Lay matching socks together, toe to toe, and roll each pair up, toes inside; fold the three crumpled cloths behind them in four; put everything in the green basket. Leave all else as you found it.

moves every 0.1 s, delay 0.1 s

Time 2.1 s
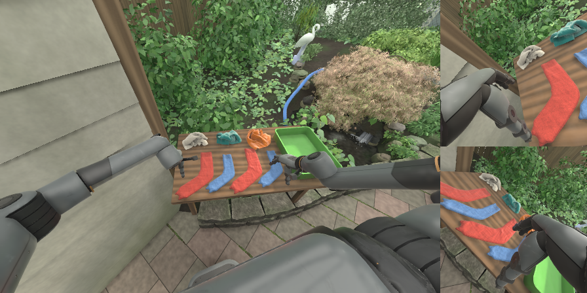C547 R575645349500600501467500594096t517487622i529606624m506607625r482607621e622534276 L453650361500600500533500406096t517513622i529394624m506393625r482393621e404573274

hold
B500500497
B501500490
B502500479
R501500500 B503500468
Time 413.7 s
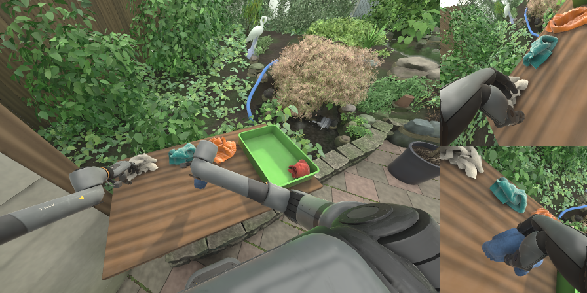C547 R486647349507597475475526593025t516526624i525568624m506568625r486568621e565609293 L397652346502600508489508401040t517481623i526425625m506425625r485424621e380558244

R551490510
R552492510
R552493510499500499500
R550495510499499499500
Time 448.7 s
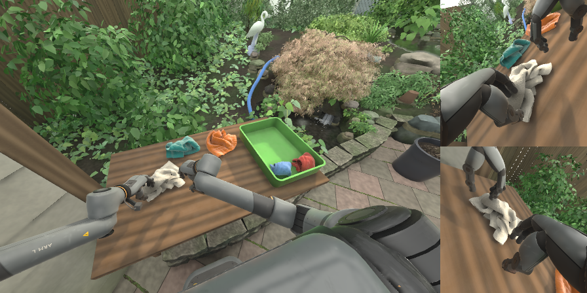C547 R466648342493600505419492558045t517516624i526578625m506578625r485578621e568614284 L423650326501600509492510401040t517479623i526423625m506422625r485424621e377560231

R482506499t500500499i500499500r500499500 L498505502501498500500t500498500m500501499r500503500
R484506499m500499500r500499500 L499506502t500491499i500506499m500503499
R486507499m500499500 L499506502501499500500t500499501i500504500m500505500r500503500
R489507499m500499500r500499500 L499506501m500504500
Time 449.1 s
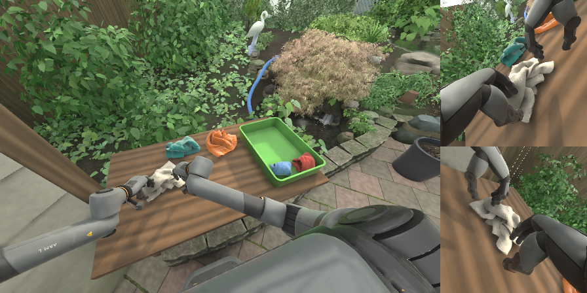C547 R459651342493600505419491558042t517518623i526576625m506577625r485577621e562614285 L423652327501599510494510401032t517475623i526428624m506425624r485427621e378562232

R493507500t500500501m500499500 L499507501t500501500m500499500r500503500
R497507500 L500507501t500502500m500501500r500501500
R500508500 L501507500
R501509500 L500508500r500499500
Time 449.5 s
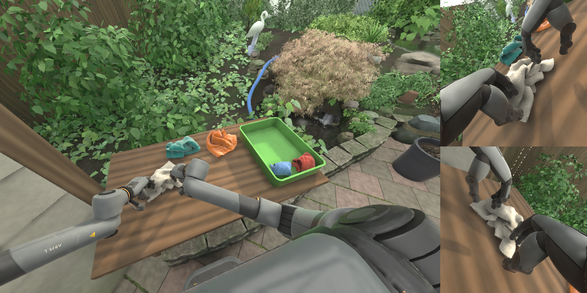C547 R456655342493600505419491558042t517517624i526576625m506576625r485577621e559615285 L422655327501599511495511401032t517476623i526429625m506427624r485430621e378565232

R501510500 L500510500
R500510500 L500510500
R500509500 L500510500
R500508500 L500508499i500499500
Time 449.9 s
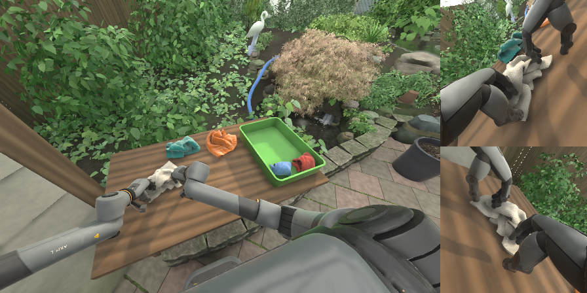C547 R456659342493600505419491558042t517517624i526576625m506576625r485577621e559615284 L422659327501599511495511401032t517477623i526430625m506429624r485429621e379568232

R500507500 L500507499
Ri500499500
L500503500
hold
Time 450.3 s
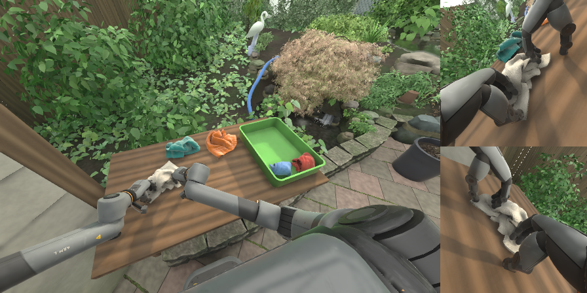C547 R456660342492600505419490558042t517517624i526576625m506576625r485577621e558615283 L422661328501599511494511401032t517477623i526429624m506429624r485429621e379570232

hold
R500503500500500500500t500503500i500497500m500497500r500497500 Lt500498500i500502500m500502500r500502500
Rt500504499i500498500m500499500r501494500 L500503500500499500500t500496500m500501500r500505500
R499503501501500500500t501511498i500494499m500497499r501493500 L500503501t501488498i500506499m500503499
R499503501501500501500t500505500i500495500m500496500r500496500 L500503501501500500500t502481495i499510498m500505499r500504500
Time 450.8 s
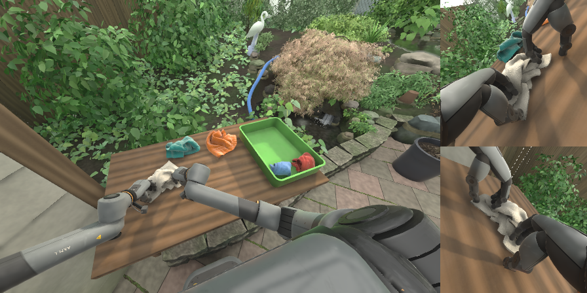C547 R456660342491599506419489558038t517520624i526575625m506574625r485573621e558615283 L422661328501599512495512401029t517475623i526430624m506430624r486432621e380570232

R499503501501500502500i500495500m500495500r500495500 Lt502482495i499510498m500506499r500503500
R499502501t500501501i499494501m500494501r500495500 L499503500501500500500i499508498r500503500
R499502501501500501500t500503500i500495500m500495500r500495500 L499503501501500500500t500493498i499507498m500504499r500503500
R499503502501500501500t500505500i499494500m500495500r500494500 L499502501501500500500i499507499m500503500r500503500
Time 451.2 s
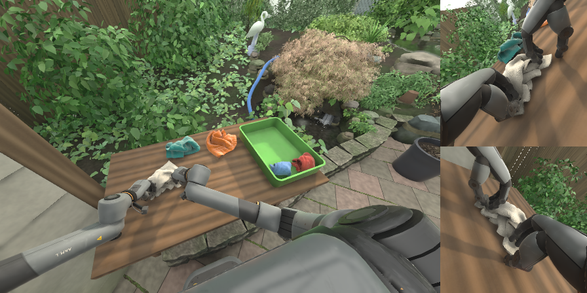C547 R455660342488599508420486558027t517525624i526570625m506568625r486566621e558616282 L422661328501599514495514401006t519458619i525438623m506435623r486436621e380572231

R499503502i499493500m500494500r500495500 L499502501501500500500t500495499m500503500r500503500
R499503502500500500500t500504500i499493500m500495500r500494500 L500503501m500503500r500503500
R499503501t500504500i499493499m500495500 L500503502t501494498i500506498m500504499r500503500
R499503501499500498500t500505500i499492499m500494500r500496500 L499503502499500500500t501493498i500506498m500504499r500503500
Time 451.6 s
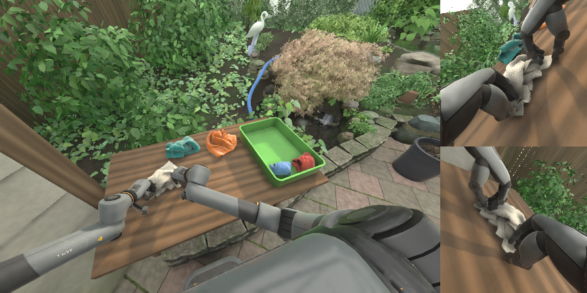C547 R454660343487599509420484558017t517530624i525565626m506562625r486560621e558616282 L422661329502599516495516401002t518458620i525441623m506438623r486439621e380573231

R499503502t500505500 L499503502498500500500
R499503502498500498500t500505500i499493500m500494500r500496500 L500502502497500501500t501493498i500506499m500503500r500502500
R500504502498500497500t500505500i499493500m500494500r501494500 L500503502t501492498r500502500
Rt500505500i499492499m500494500 L499503502498500500500
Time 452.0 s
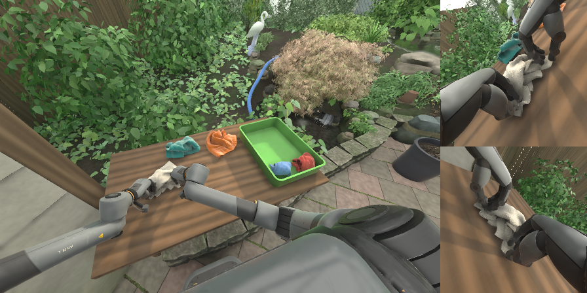C547 R453660344488599508420486558006t517535624i525559626m506556625r487556621e557615283 L422661330501599513495513401000t518455620i524443623m506441623r486442621e380572233

Rt500506500m500494500r501494500 Lt501494498i500506498m500503499r500503500
Rt500506500i500497499m500494500r500495500
Rt500506499m500495499
Rt500506499i500497499m500498499 Lt501494498
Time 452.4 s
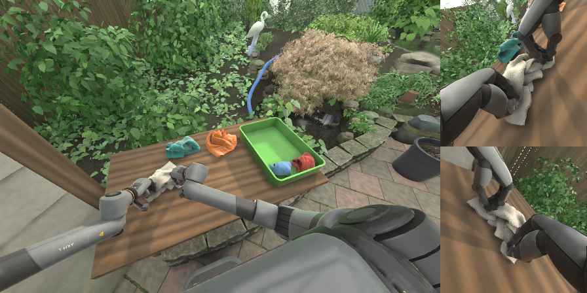C547 R453660344489599507419487558000t517541624i524555625m506550626r487549622e556615284 L422661330501599512495513401000t517453619i524444623m506444622r487445621e380571234

Rt501509497i499492498m500496498 Li499507498
Rt502516494i499488496m500494497 Lr500501500
Rt502519491i499485494m500492496 Lm500502500
Rt502518492 Lt502493497
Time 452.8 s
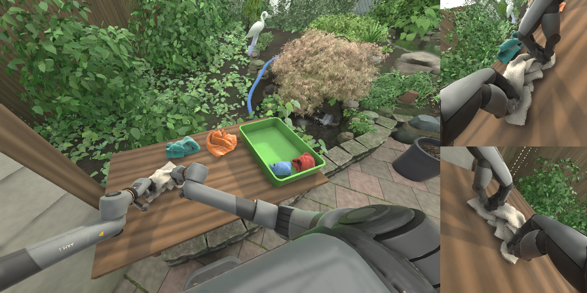C547 R453660344489599507419487558000t517546623i524554625m506548625r487548621e556615284 L422661330501599512495513401000t517453620i524444623m506445622r487446621e380571234

R501504500 L500502500t502494498r500501500
R501501500499501498500t502510496i499490496m500498498r500502500 L500500500498499500500t501497499i500505499m500501500
R502498500498502497500t501502499i500495498m500501499r500503500 L500497499497499500500t501499499i500504499m500500501
R502495500498502497500t500490501i501506500m500510500r499511501 L500494499497499500500t501502501i500502500m500499501r500499500e497488506
R501492499498502497500t500494501i500499499m500504500r500504500 L500492499497498501500t500508502i500498500m500496501r500495500
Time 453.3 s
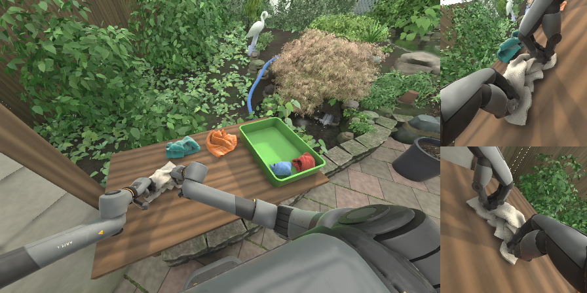C547 R454659343492599506420490559000t517545623i524555626m506549625r487550621e556615284 L423660329501599510496510401000t517454620i524444624m506445623r487446621e380570234

R501492499498503497500t499490501i500504499m500509501r499508499 L501491499497498501500t500515503i501492501m500492501r499492500
R501493498498503497500t500496500i500501499m500503500r500502499 L501494497496498500500t500511503i500495501m500495501r499494500
R503496496498505497500t500492500i501507500m500508500r499508500 L501497493496496500500t500512502i501492501m500493501r499491500
R506499494497507497500t500497500i500502500m500502500r500502500 L502499488495494500500t500505501i500497500m500497500r500496500
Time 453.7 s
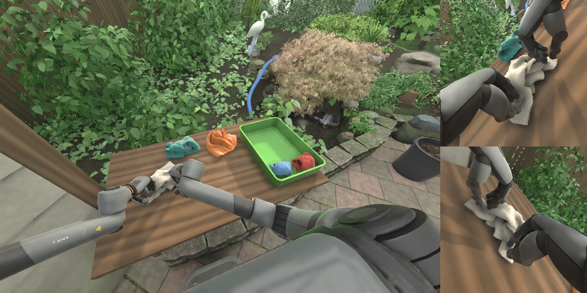C547 R454656343496600503422495563004t517537623i524558624m506557625r486558621e554615285 L423657328501600505499505400012t517467623i525438625m506438625r486439621e379565236

R510500491497509497500t500493500i501506500m500507500r499506500 L502500484495493500500t500507500i501494500m500494500r499493500
R512500488497509497500t500497500i500502500m500502500r500502500 L502500482496493500500t500501500i500499500m500499500r500499500
R511501489497508497500t500492500i501507500m500508500r499507500 L502500483496494500500t500506500i500495500m500495500r500495500
R508501493498506498500t500492500i501507500m500507500r499507500 L502501488497495500500t500504500
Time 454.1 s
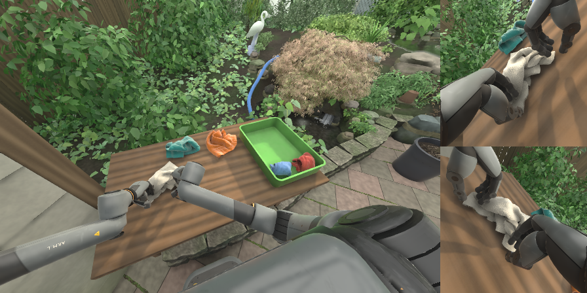C547 R459656338501600499431501573015t517531623i525563624m506563625r486563621e554616281 L423657321501600498509498400022t517472624i525434625m506434625r486433621e378564235

R504503497 L501503494
R501505499 L500505498
R500508500 L500507500
R500509500r500501500 L500508500
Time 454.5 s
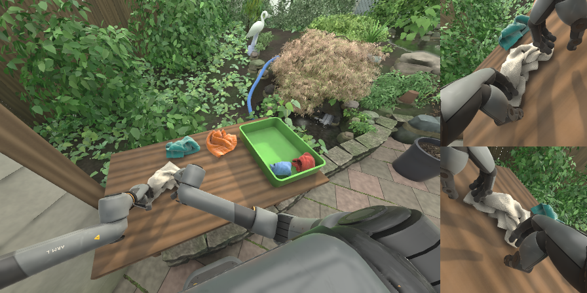C547 R460658337502600497434503575029t517524623i526569624m506570625r485570621e555617278 L424658318501600496513496401030t517476624i526430625m506430625r485430621e378564233

R500508500 L500508500
R500507500 L501507500e501502503
hold
R501502500 L500502500
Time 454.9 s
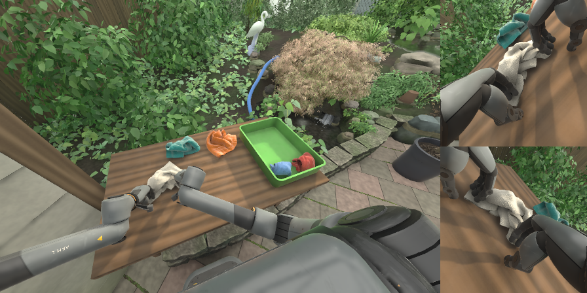C547 R460661337502600498434503575029t517523623i526569624m506569624r485570621e555617278 L424661319500600497513497401029t517476624i526431624m506431624r485430621e379566234

Rm500501500
Ri500501500
R501502500 Lm500499501
R505502499 L500502498i500499501
R509502499i500500501 L500502496m500498501
